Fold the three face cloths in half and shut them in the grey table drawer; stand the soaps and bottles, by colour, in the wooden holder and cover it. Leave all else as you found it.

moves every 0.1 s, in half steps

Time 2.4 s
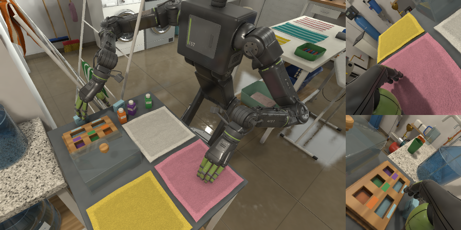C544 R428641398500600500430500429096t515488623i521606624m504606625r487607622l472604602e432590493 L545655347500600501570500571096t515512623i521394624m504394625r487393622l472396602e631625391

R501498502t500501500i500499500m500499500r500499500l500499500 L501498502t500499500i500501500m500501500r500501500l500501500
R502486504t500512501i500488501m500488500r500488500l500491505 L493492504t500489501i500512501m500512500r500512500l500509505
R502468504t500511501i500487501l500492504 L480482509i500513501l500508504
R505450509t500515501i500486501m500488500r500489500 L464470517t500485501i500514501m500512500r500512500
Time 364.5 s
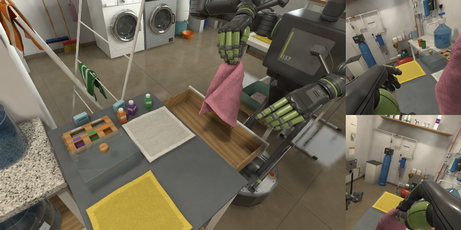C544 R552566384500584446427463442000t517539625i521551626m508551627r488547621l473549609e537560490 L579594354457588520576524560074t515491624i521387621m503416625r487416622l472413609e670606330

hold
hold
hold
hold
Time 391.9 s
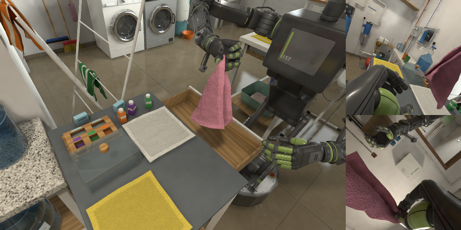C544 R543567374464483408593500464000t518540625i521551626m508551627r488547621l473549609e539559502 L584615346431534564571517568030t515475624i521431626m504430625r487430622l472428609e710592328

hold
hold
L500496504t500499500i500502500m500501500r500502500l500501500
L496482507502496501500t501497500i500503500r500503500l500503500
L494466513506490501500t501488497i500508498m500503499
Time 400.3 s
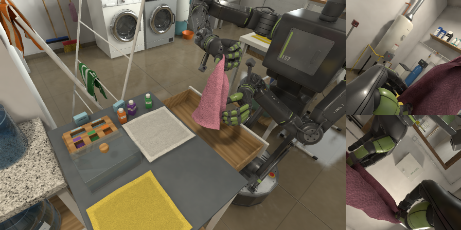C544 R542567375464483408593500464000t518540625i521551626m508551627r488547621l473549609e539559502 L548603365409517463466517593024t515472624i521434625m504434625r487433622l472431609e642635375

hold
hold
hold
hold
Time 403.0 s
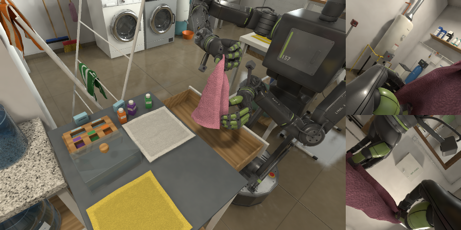C544 R542567375464483408593500464000t518540625i521551626m508551627r488547621l473549609e539559502 L546602361409517463466517593019t515470625i521435625m504436626r487436622l472433609e643634373

Li500504500m500505500r500506500l500506500
Lt500495500i500504500m500506500r500506500l500506500
Lt500495500i500504500m500505500r500506500l500506500
Lt500495500i500504500m500506500r500506500l500506500
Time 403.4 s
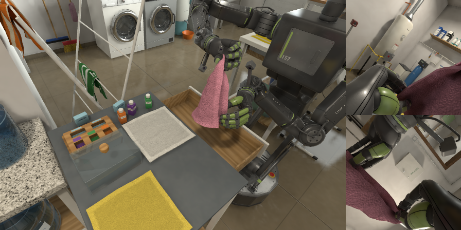C544 R542567375464483408593500464000t518540625i521551626m508551627r488547621l473549609e539559502 L546602361409517463466517593007t515464625i521440625m504443626r487443622l472440610e643634373

Lt500495500i500504500m500506500r500506500l500506500
Lt500495500i500504500m500506500r500506500l500506500
Lt500495500i500505500m500506500r500506500l501506500
Lt500493499i500505500m500506499r500505499l501506500
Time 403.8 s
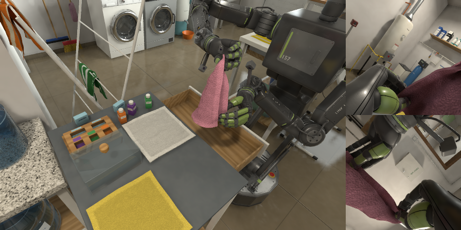C544 R542567375464483408593500464000t518540625i521551626m508551627r488547621l473549609e539559502 L546603361409517463466517593000t515461625i521444626m504447627r487450622l472446610e643634373

Lt500493499i500505500m500506499
Lt500496499i500506499
Li500508498
Lt500494498i500506499
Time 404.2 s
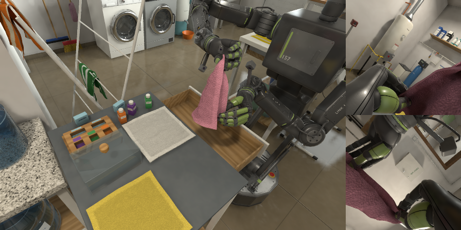C544 R542567375464483408593500464000t518540625i521551626m508551627r488547621l473549609e539559502 L546602361409517463466517593000t515462626i521447626m504450627r487452621l473451610e643634373

Lt501480493i499510496m501507496
Lt503466485i498516493m501510494
Lt505457477i498521489m501513492
Li499522489
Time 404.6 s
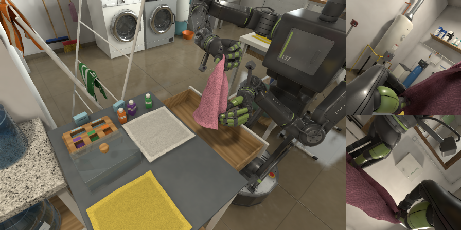C544 R542567375464483408593500464000t518540625i521551626m508551627r488547621l473549609e539559502 L546602361409517463466517593000t515460625i519447626m505450627r487453621l473451610e643634373

hold
hold
L504496497
hold
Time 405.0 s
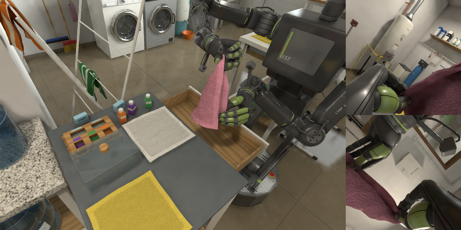C544 R542567375464483408593500464000t518540625i521551626m508551627r488547621l473549609e539559502 L546602361409517463466517593000t516460626i521447626m506449627r487453621l473451610e643634373

hold
hold
hold
hold
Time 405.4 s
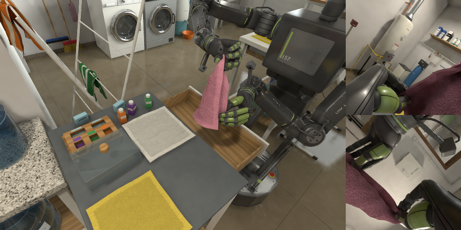C544 R542567375464483408593500464000t518540625i521551626m508551627r488547621l473549609e539559502 L546602360409517463466517593000t516460626i521447626m506449627r487453621l473451610e643634373

hold
hold
hold
hold
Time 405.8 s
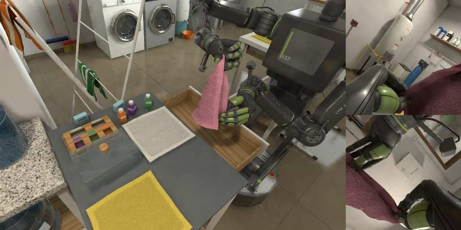C544 R542567375464483408593500464000t518540625i521551626m508551627r488547621l473549609e539559502 L546602360409517463466517593000t516460626i521447626m506449627r487453621l473451610e643634373

hold
hold
hold
hold
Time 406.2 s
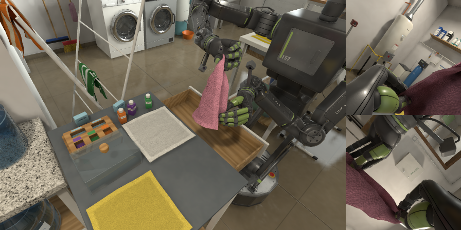C544 R542567375464483408593500464000t518540625i521551626m508551627r488547621l473549609e539559502 L546602360409517463466517593000t516460626i521447626m506449627r487453621l473451610e643634373

hold
hold
R504496496503504499500 L504498502
R504494491508508497500 L504498504497500501500
R506492487515512496500 L504498509496500500500
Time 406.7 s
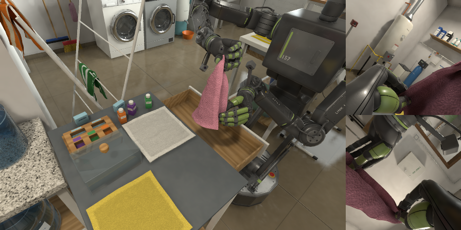C544 R542567374462484409592500462000t518540625i521551626m508551627r488547621l473549609e539559501 L546602361409517463466517593000t516460626i521447626m506449627r487453621l473451610e643634373

R507488486520516496500 L505498512496498500500e496496498
R508490484521516497500 L504498513495498502500
R510492485521516497500 L504498513493500501500
R509492487520516496500 L505498512494500499500
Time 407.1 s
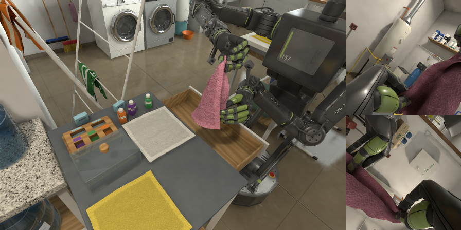C544 R543565370451501413587505451000t518540625i521551626m508551627r488547621l473549609e537564498 L547602364409515462465521591000t516460626i521447626m506449627r487453621l473451610e643634373

R503494490521516495500 L506498510496498500500
R504490488520516496500 L507498513496498500500
R505490489521518497500 L508498511494500499500
R504490491521518497500 L508496511493500501500
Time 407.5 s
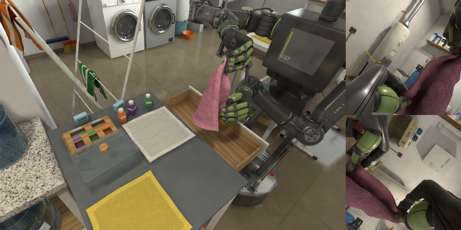C544 R542565369440516421580510441000t518540625i521551626m508551627r488547621l473549609e537565492 L548602366409514461465525590000t516460626i521447626m506449627r487453621l473451610e643634374

R504492491521518495500 L508496511
R504494493521516495500 L508498511496498500500
R504494493520516496500 L509498509494498499500
R504494493521516497500 L509496509493500501500
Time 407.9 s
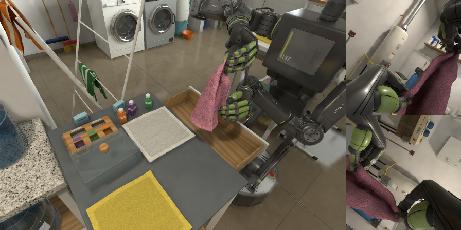C544 R542564367432529433573517434000t518540625i521552626m508551627r488547621l473549609e537559485 L549602368410512459464529589000t516460626i521447626m506449627r487453621l473451610e643635375

R504494493522516496500 L511496510495500502500
R505494494521518495500 L512498508496500500500
R505494494520518496500 L512498508496498500500
R504494496521516497500 L512496508496498500500
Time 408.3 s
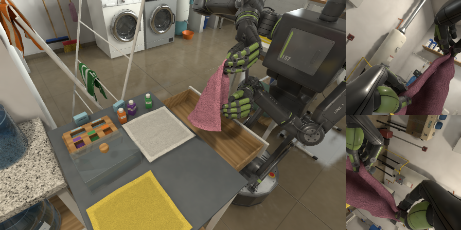C544 R542564366426541448565526428000t518540625i521552626m508551627r488547621l473549609e539551477 L551602370410510458463532587000t516460625i521446626m506449627r487453621l473451610e644635375

R502496496521516495500 L509496509496500500500
R502496496519516494500 L511496510494502499500
R504496497517518493500 L512496508495502497500
R504496497510518489500 L513494506500508491500
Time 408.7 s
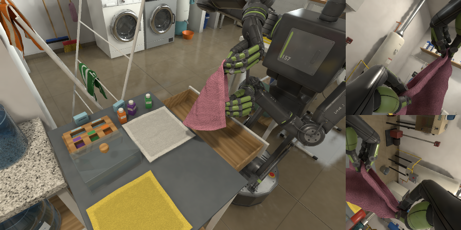C544 R542564366422552464557533425000t518541625i521552626m508551627r488547621l473549609e542545469 L552601372410510458464536586000t516460625i521446626m506449627r487453621l473451610e645636375

R502496501501520485500 L515494505504514487500e513500479
R500498504497520483500 L515492505504516484500
R498500508497520483500 L518490504504516484500
R495502511499520484500 L519490503504516484500
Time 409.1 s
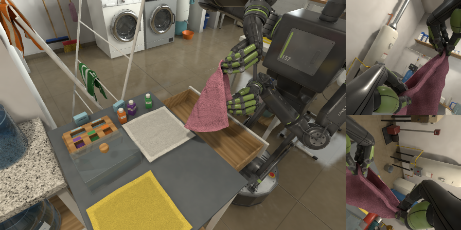C544 R541565367425561475549527417000t518541625i521552626m508551627r488547621l473549609e543544467 L555600374407521469478537590000t516460626i521447626m506449627r487453621l473451610e648636370

R494502513499522484500 L519492503504516482500
R495502515497522483500 L520490501504516482500
R494502517497520483500 L520490501506516483500
R491504518497520483500 L520490501506516483500
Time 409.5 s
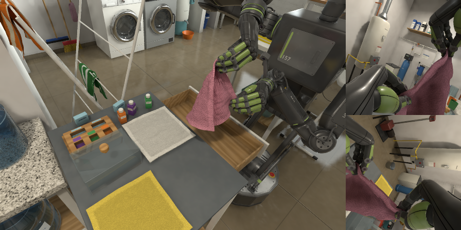C544 R540566371430570486539520410000t518541625i521552626m508551627r488547621l473549609e543545468 L559600374408534482494535593000t516460626i521447626m506450627r487453621l473451610e651636367

R491506518497522483500 L518490500504516484500
R494506517497520483500 L518490500504516484500e506488474
R496506518497520483500 L518492500504516484500
R493506519499520484500 L516490499505516485500
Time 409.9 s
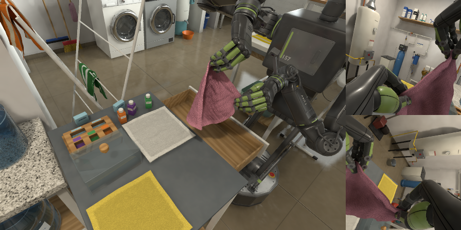C544 R538568374438578493528514405000t518541625i521552626m508551627r488547621l473549609e542546470 L562598375411544493508532594000t516460626i521447626m506450627r487453621l473451610e652634362

R493506519497520483500 L514490498504518482500
R496506518497520483500 L512492499503516481500
R497508519496522482500 L510494498498516481500
R496510521495522484500 L509492500496516482500
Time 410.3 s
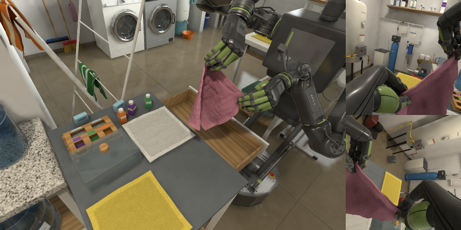C544 R537571379450586501513509401000t518541625i521552626m508551627r488547621l473549609e541547472 L565598375418557506526528592000t516460626i521447626m506450627r487453621l473451610e652631358

R498512521495520484500e496504518 L508492497496516480500
R498512521495520484500 L508492497496516480500
R499512524492520485500 L508492497496516480500
R501516525492520485500 L507492499496516482500
